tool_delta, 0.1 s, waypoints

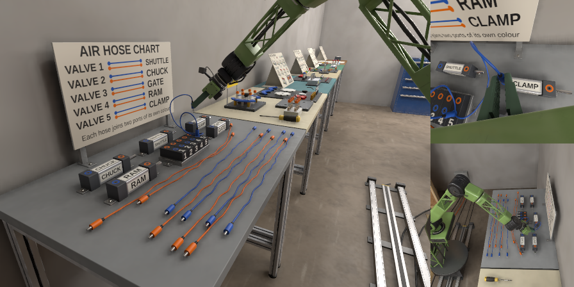R -91 257 1045, -72 69 9, 12 0 99, 11. Base. Camera 371, 0 37 93, 100 -1 0

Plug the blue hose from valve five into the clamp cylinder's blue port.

R478496532499507501489 B500500500
